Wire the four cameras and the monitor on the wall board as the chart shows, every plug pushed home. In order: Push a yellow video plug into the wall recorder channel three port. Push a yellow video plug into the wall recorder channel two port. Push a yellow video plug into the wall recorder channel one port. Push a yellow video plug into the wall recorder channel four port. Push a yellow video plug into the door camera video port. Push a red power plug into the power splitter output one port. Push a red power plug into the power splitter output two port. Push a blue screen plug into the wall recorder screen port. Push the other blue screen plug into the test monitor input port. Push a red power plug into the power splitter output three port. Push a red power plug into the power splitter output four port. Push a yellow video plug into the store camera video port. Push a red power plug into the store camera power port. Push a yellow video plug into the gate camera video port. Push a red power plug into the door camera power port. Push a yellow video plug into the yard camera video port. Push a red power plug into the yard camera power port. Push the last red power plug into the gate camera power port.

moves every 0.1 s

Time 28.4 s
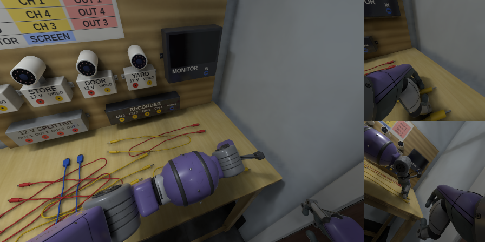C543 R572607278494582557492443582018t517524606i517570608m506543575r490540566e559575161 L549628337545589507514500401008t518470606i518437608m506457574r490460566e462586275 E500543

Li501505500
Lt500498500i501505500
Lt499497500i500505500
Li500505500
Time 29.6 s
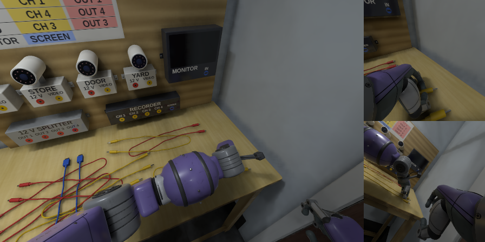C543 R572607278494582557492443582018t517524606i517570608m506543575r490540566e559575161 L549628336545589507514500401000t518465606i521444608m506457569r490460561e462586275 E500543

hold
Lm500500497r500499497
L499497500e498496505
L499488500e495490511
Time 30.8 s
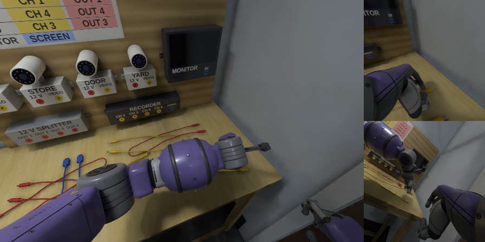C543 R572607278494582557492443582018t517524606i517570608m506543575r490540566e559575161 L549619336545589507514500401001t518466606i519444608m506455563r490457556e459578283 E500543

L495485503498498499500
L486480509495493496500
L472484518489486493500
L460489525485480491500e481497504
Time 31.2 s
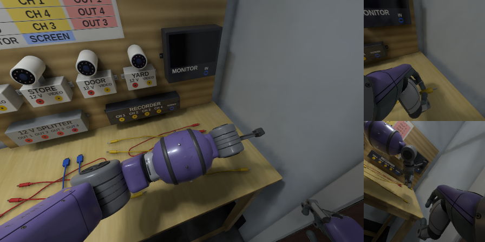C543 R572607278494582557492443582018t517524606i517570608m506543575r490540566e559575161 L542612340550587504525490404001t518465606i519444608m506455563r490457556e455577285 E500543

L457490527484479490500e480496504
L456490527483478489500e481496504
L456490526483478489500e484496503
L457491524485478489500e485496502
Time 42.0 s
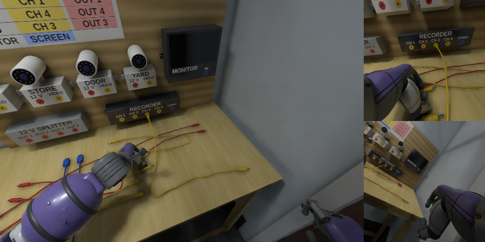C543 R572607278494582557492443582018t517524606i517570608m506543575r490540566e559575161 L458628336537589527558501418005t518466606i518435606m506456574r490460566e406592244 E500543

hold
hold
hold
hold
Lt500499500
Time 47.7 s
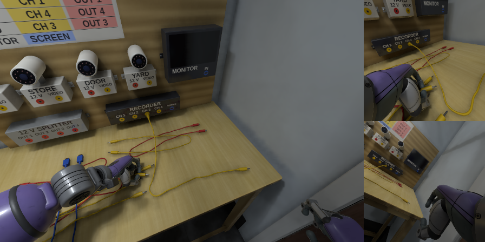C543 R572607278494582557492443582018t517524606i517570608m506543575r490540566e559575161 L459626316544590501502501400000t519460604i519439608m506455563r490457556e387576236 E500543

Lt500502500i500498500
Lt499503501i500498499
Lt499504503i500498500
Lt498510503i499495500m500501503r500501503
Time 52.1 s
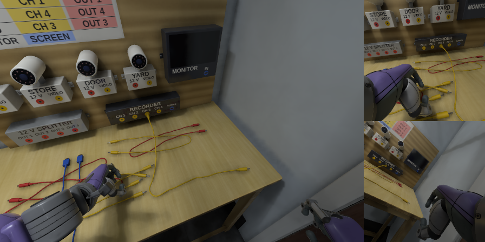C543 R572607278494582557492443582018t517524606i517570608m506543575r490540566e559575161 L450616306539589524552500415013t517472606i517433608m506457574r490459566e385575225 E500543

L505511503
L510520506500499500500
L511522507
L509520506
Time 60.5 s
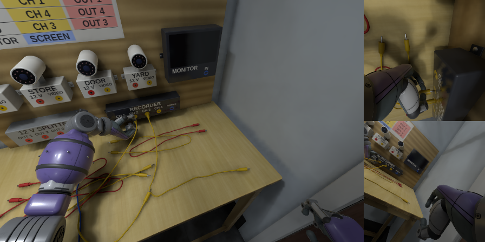C543 R572607278494582557492443582018t517524606i517570608m506543575r490540566e559575161 L448610372564505577497400509000t514465606i520445609m507455563r490457556e424592263 E500543

hold
L499501502
L497500501
hold
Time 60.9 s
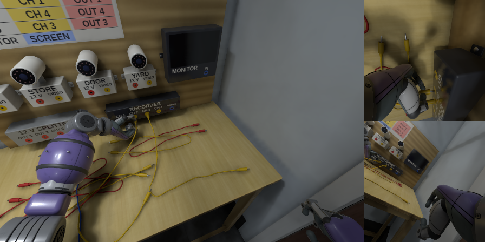C543 R572607278494582557492443582018t517524606i517570608m506543575r490540566e559575161 L447610372564505577497400509000t514465606i519445609m507455563r490457556e424592263 E500543

L499499502
hold
hold
hold
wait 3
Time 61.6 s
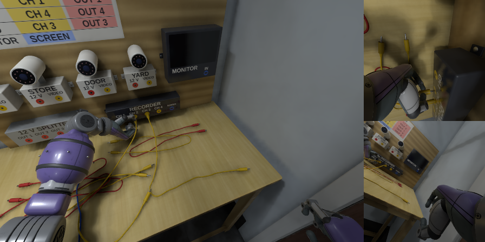C543 R572607278494582557492443582018t517524606i517570608m506543575r490540566e559575161 L448610372564505577497401509000t514465606i519445609m507455563r490457556e424592263 E500543

hold
hold
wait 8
L501499498
L502499494t505486493i503514491
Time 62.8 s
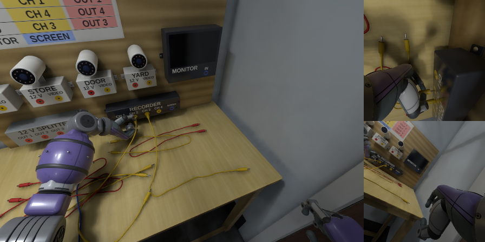C543 R572607278494582557492443582018t517524606i517570608m506543575r490540566e559575161 L448610371564505577497400509000t515465606i519445609m507455563r490457556e424592263 E500543

L502500494t504488494i502512493
Lt503492497i502508496r500499500
Lt503494497i501507496
hold
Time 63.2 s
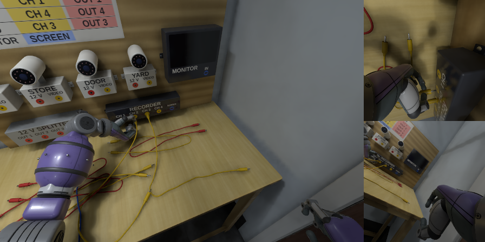C543 R572607278494582557492443582018t517524606i517570608m506543575r490540566e559575161 L448610370564505577497400509001t516466607i521445609m507455563r490457555e424593261 E500543

hold
Lt502494497
Lt502493497
L499501502499501499500i500508495
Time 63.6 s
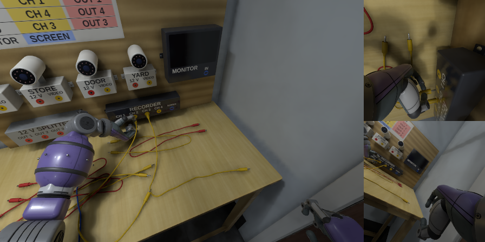C543 R572607278494582557492443582018t517524606i517570608m506543575r490540566e559575161 L448610370564505577497400509001t516466606i520445609m507455563r490456556e424593261 E500543

L498501505498502498500t501492496
L498501506498502499500
L498500506
L498500504
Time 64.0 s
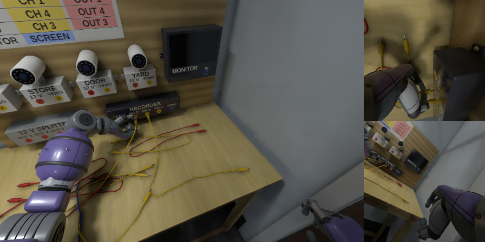C543 R572607278494582557492443582018t517524606i517570608m506543575r490540566e559575161 L448610372566506575495401512001t515465606i519445609m507455563r490456556e424591265 E500543

hold
Lt503491496i502510494
Lt503489495i502511493
Lt504486493i503514491
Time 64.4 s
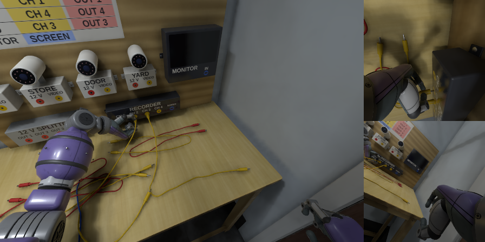C543 R572607278494582557492443582018t517524606i517570608m506543575r490540566e559575161 L447610372566506575495401512001t515465606i520445609m507455563r490456556e424591265 E500543

L499500503t504483490i503517488
L499498506t504480489i500518487
L498499506t505481489
L498500506
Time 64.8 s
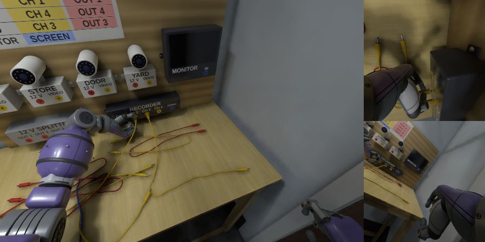C543 R572607278494582557492443582018t517524606i517570608m506543575r490540566e559575161 L447610374566506575495401512000t515465606i519444609m507455563r490456556e424590266 E500543

L498499506
L498498507
L497498508
L496498509
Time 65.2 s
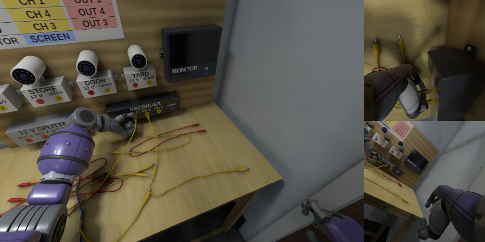C543 R572607278494582557492443582018t517524606i517570608m506543575r490540566e559575161 L447610375566506575495401512000t514464606i519444609m507455563r490456556e424589268 E500543

hold
hold
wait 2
L499499503t503490496i502510494
L500500501500500500500t501500500i500501500
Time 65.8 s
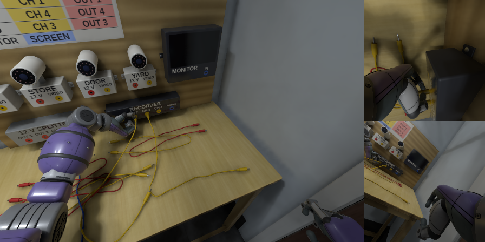C543 R572607278494582557492443582018t517524606i517570608m506543575r490540566e559575161 L446610376566506575495401512000t514464606i519444609m507455563r490456556e424588268 E500543

L500500501t500501500i500499500
L500500500t500502500i499498500
L496500493t500503500i500498500
L492498485t500503500i500498500e489506485
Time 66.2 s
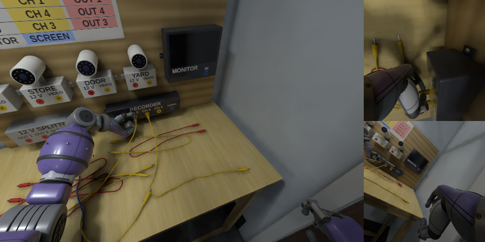C543 R572607278494582557492443582018t517524606i517570608m506543575r490540566e559575161 L446610374566506575495401512003t514467606i518442609m507455563r490456556e424589267 E500543

L491494475t501508501i499490499m500501504r500502504e485509477
L494489467500501500500t502506501i499491499m500501506r500503506
L495483460501504503500t503503500i499494499r500503506
L495480457501507507500m500500506r500501506
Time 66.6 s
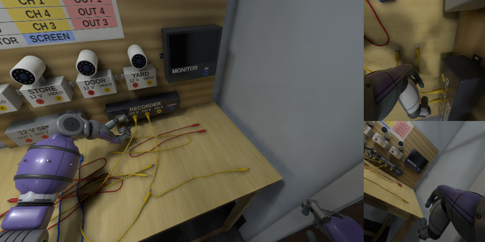C543 R572607278494582557492443582018t517524606i517570608m506543575r490540566e559575161 L443607363566507575496401512014t515473607i518434608m507456567r490459560e417593255 E500543

L491485463502513514500m500500506
L488493473503518519500t501500500r500500503
L486497479503520522500r500500502
L486498480503520523500
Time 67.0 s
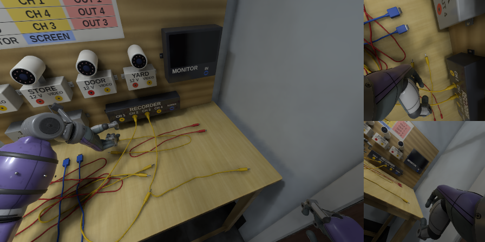C543 R572607278494582557492443582018t517524606i517570608m506543575r490540566e559575161 L439602346578524558526404506013t517473606i517433608m507456574r490460565e406590249 E500543

L487497481503520523500
L488497481504520523500
L493498482505519522500
L497500483506519522500
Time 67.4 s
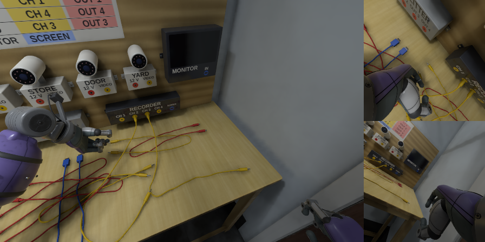C543 R572607278494582557492443582018t517524606i517570608m506543575r490540566e559575161 L434602338580546539553416491013t517473606i517433608m507456574r490460566e397583247 E500543

L502501484507520521500
L507503485508520521500
L513504487510520520500
L517505488511520518500
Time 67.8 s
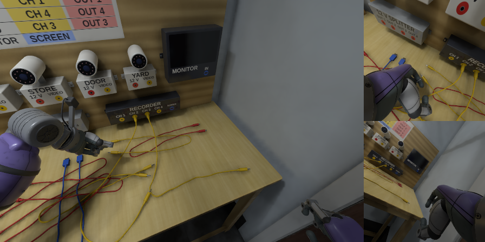C543 R572607278494582557492443582018t517524606i517570608m506543575r490540566e559575161 L437604330568570521572443459013t517473606i517433608m507456574r490460566e392579243 E500543

L521506489512520517500
L526508490513520517500
L529509491514520516500
L530509491514521516500
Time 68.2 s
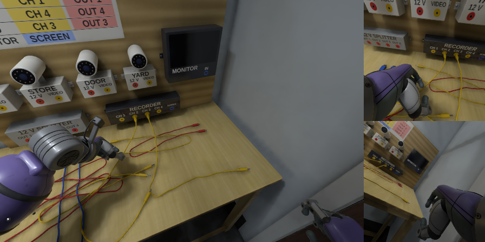C543 R572607278494582557492443582018t517524606i517570608m506543575r490540566e559575161 L447607325553583518566473430013t517473606i517433608m507456574r490460566e392580241 E500543

L530509491514520515500
L527510492513518514500e504505497
L517514495508511509500e502504496
L507517498504505504500
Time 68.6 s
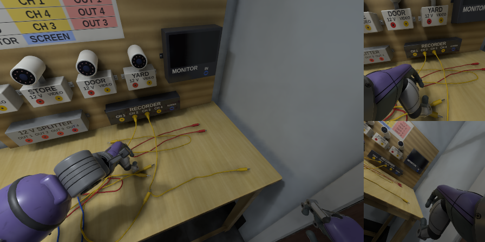C543 R572607278494582557492443582018t517524606i517570608m506543575r490540566e559575161 L457613323540589521548498413013t517473606i517433608m507456574r490460566e394583240 E500543

L502513499
L500507499
L500502500
hold
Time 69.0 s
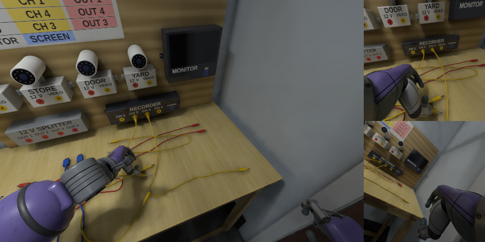C543 R572607278494582557492443582018t517524606i517570608m506543575r490540566e559575161 L457616322540589521547500412013t517473606i517433608m507456574r490460566e395584238 E500543

hold
L504510502500498500500
L508519504500496500500
L509522505500496500500
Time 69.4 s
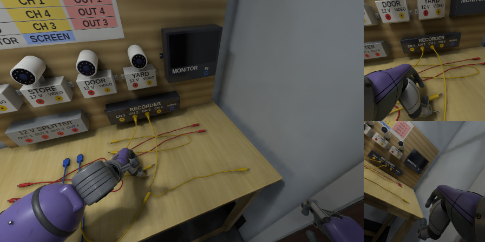C543 R572607278494582557492443582018t517524606i517570608m506543575r490540566e559575161 L460622324539589523550500414013t517473606i517433608m507456574r490460566e398587238 E500543

L508520504500497499500
L507516503
L506512503500499500500
L503509502
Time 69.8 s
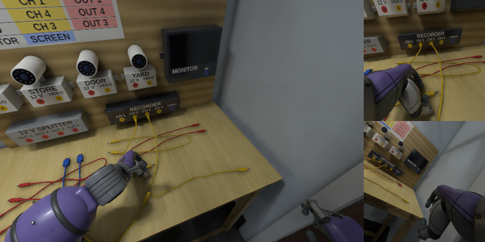C543 R572607278494582557492443582018t517524606i517570608m506543575r490540566e559575161 L462626325540589524552500415012t519472605i517433608m507456574r490460566e403591239 E500543

hold
L500507499t497502502
Lt495501502
hold
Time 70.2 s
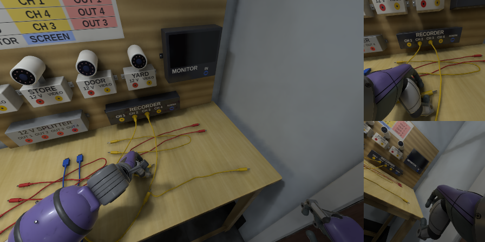C543 R572607278494582557492443582018t517524606i517570608m506543575r490540566e559575161 L463628325539589523553498415014t519473607i517433608m507456574r490460566e404591239 E500543

Lt496496500i500505499
Lt499499499i500505500
Li501505500
Li501505500
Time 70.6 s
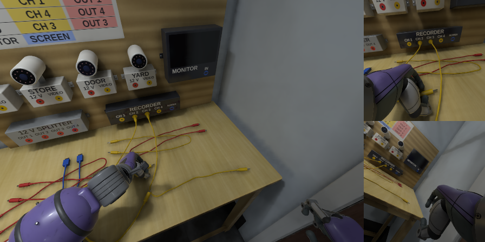C543 R572607278494582557492443582018t517524606i517570608m506543575r490540566e559575161 L463628325539589523553499415010t518472606i518438608m507456574r490460566e404592238 E500543

Li501505500
Li500505500
Li500505500
Li500505500
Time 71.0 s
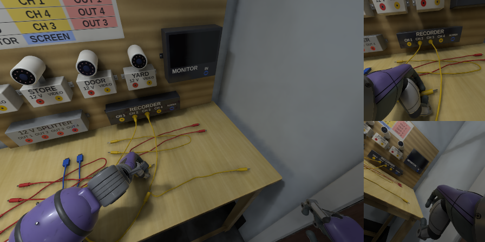C543 R572607278494582557492443582018t517524606i517570608m506543575r490540566e559575161 L463628325539589523553499415007t518472606i519445608m507456574r490460566e404592238 E500543

Li501505500
Lt500498499i500501499
Lt500494498i501503497m500500498r500500498
Lt500490497i501506495m500500497r500500497
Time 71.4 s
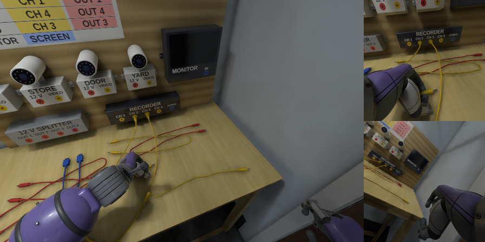C543 R572607278494582557492443582018t517524606i517570608m506543575r490540566e559575161 L463628325539589523553499415003t518469606i519447607m507456573r490460565e404592238 E500543

Lt500490497i502508495
Li501508496m500500497r500500497
Lt500497498i500506498m500500497r500500497
Lt500497498i499507497m500500497
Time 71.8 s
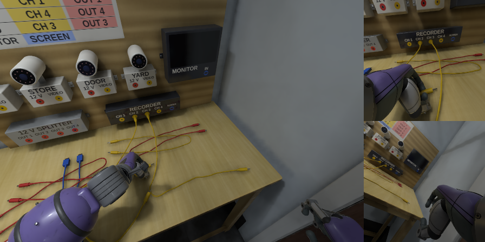C543 R572607278494582557492443582018t517524606i517570608m506543575r490540566e559575161 L463628325539589523553499415001t518467606i519446608m507456569r490460561e404592238 E500543

Lt500496497i502508496m500500497r500500497
Lt500495497i502509495m500500497
L500498500t500494496i502510494m500500497r500499497
L500489500t500493495i501511493m500500497
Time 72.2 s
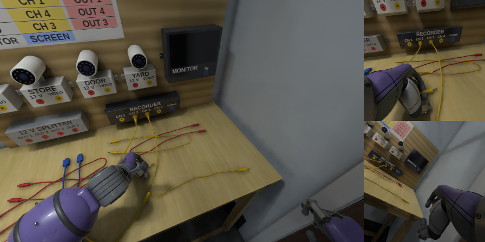C543 R572607278494582557492443582018t517524606i517570608m506543575r490540566e559575161 L463627325539589523553499415001t518466606i520445608m507456565r490459558e404591238 E500543

L500481501t500495497i501509495m500500497r500499498e495495507
L500477500t499499498i500506496m500499498r500499498e494494508
L500479500e497495507
L500488500r500499499
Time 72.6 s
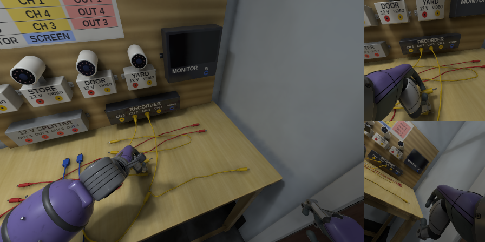C543 R572607278494582557492443582018t517524606i517570608m506543575r490540566e559575161 L462618325539589524553499415002t518467606i519446608m507455563r490458556e402589241 E500543

Lt500498498i501506497
hold
hold
L498490501499499499500
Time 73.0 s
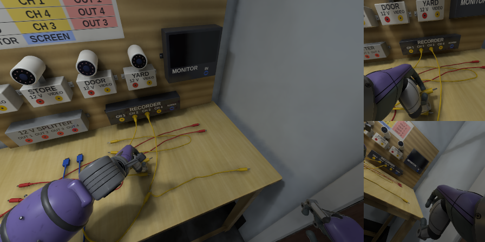C543 R572607278494582557492443582018t517524606i517570608m506543575r490540566e559575161 L462618325539589523553499415002t518467606i519446608m507455563r490457556e402589241 E500543

L494480502498497497500
L484481503494491492500
L474486505489485487500
L468489506486483484500
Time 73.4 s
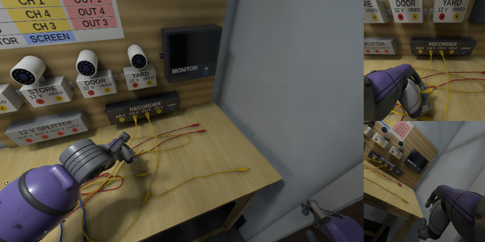C543 R572607278494582557492443582018t517524606i517570608m506543575r490540566e559575161 L456611326546586521562485423002t518467606i519446608m507455563r490457556e400587243 E500543

L466489507486482484500e490490503
L468489507486482484500e491491503
L470489507487482483500
L473491509488482482500
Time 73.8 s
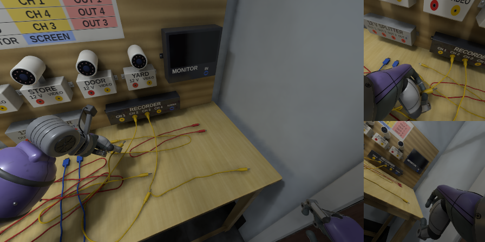C543 R572607278494582557492443582018t517524606i517570608m506543575r490540566e559575161 L441605330564574520572450452002t518467606i519446608m507455563r490457556e396583244 E500543

L477492510489481481500
L483494511490482481500t499497498i502507496
L488495513492482481500t499496498i502508496
L493496515493482480500t499495497i502509495
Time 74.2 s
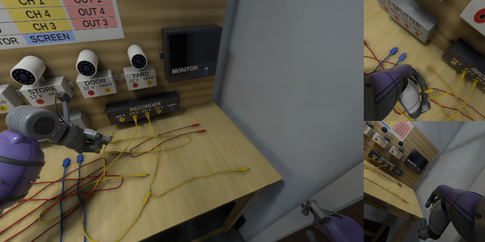C543 R572607278494582557492443582018t517524606i517570608m506543575r490540566e559575161 L435602335577556531563425479002t518467607i521446609m507455563r490457556e399585246 E500543

L498497516495482480500t500494496i501510494
L503499518497481479500t500493495i500511493
L507500519498481479500t501492495
L510500519498481478500
